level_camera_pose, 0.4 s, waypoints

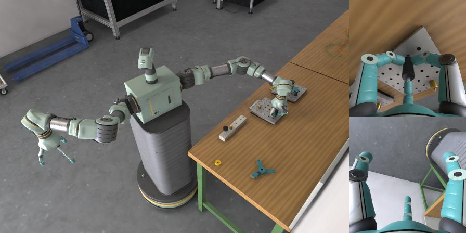R -620 913 677, 0 100 0, 84 0 54, 142, tips 0 -82 147, 71 41 147, -71 41 147. L 568 1224 1146, 0 100 0, -82 0 -58, 15, tips 0 16 131, 13 -7 131, -14 -7 131. Base. Camera 1264, -6 72 69, 100 8 0
R345728419500600500584500554142t500500500i500500500m500500500 L642806537500600500418500442015t500500500i500500500m500500500 B500500500

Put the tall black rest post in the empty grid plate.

L642808536500600500418500442000t500494496i492504494m508506494 B500499499
